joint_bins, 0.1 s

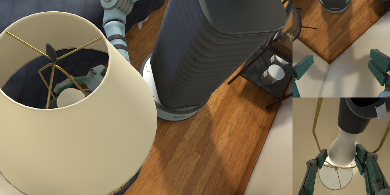R joints -7 48 90 -92 -61 116, 407 -580 1064, 55 -57 61, 78 61 -13, 66. L joints 105 -14 2 4 -107 15, 536 85 1085, 0 0 -100, 0 100 0, 120. Torso joints 302. Camera 604 -533 1534, -35 21 -91, 20 97 15

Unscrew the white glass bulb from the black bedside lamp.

135 121 126 127 125 116 141 129 128 125 128 129 128 255 128
